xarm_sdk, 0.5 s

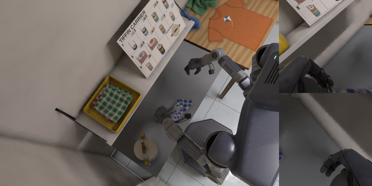R 393 -238 163, 0 10 -99, 89 46 5, 28, tips 15 25 125, 24 68 125, 6 69 125, -10 40 66, -22 39 60. L 382 127 298, 10 -18 -98, -92 37 -16, 0, tips 14 -39 125, 24 -51 126, 6 -50 125, -11 -43 56, -22 -42 51. Base. Camera 206 372 1484, 29 -21 -93, -82 -56 -13
right.set_servo_cartesian([392.7, -238.3, 163.0, 177.1, -5.3, 117.8])
right.set_gripper_position(248)
right.move_thumb(14.9, 25.3, 124.6)
right.move_index(23.8, 68.1, 125.2)
right.move_middle(6.3, 68.5, 125.2)
right.move_ring(-10.0, 40.5, 65.5)
right.move_little(-21.6, 39.0, 59.7)
left.set_servo_cartesian([382.1, 126.6, 297.8, -170.8, -7.6, -113.2])
left.set_gripper_position(0)
left.move_thumb(14.0, -39.3, 124.8)
left.move_index(23.9, -51.1, 125.8)
left.move_middle(6.1, -50.3, 124.7)
left.move_ring(-10.5, -43.0, 55.8)
left.move_little(-22.1, -41.7, 50.7)
base.move(0.0, 0.0, 0.0)

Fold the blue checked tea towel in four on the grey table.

right.set_servo_cartesian([392.6, -238.3, 163.0, 177.1, -5.3, 117.8])
right.set_gripper_position(252)
right.move_thumb(14.5, 24.8, 124.6)
right.move_middle(6.2, 68.7, 125.2)
right.move_ring(-10.0, 40.6, 65.0)
right.move_little(-21.2, 38.8, 59.0)
left.set_servo_cartesian([388.0, 123.8, 373.6, -167.9, -7.4, -107.0])
left.move_thumb(17.2, -59.7, 117.0)
left.move_index(20.8, -40.3, 121.4)
left.move_middle(5.5, -43.3, 120.7)
left.move_ring(-10.7, -43.3, 55.6)
left.move_little(-21.5, -41.8, 51.3)
base.move(0.0, 0.1, 0.0)
